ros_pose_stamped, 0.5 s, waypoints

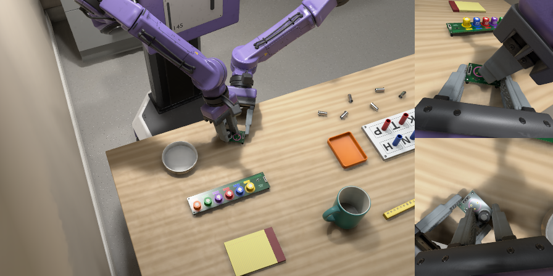R 517 -87 31, 33 11 -94, 32 -95 0, 30. L 511 -62 20, 74 -54 -41, -59 -81 0, 59. Camera 1129 -445 1096, -49 23 -84, 45 89 -2
right_pose: {position: {x: 0.5173, y: -0.0869, z: 0.0308}, orientation: {x: -0.971, y: -0.161, z: -0.176, w: 0.030}}
right_gripper: {position: 0.0300}
left_pose: {position: {x: 0.5108, y: -0.0619, z: 0.0199}, orientation: {x: 0.798, y: -0.260, z: 0.517, w: 0.169}}
left_gripper: {position: 0.0588}

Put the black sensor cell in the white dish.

right_pose: {position: {x: 0.5174, y: -0.0868, z: 0.0347}, orientation: {x: -0.971, y: -0.157, z: -0.175, w: 0.029}}
right_gripper: {position: 0.0110}
left_pose: {position: {x: 0.5110, y: -0.0619, z: 0.0186}, orientation: {x: 0.798, y: -0.260, z: 0.517, w: 0.169}}
left_gripper: {position: 0.0500}
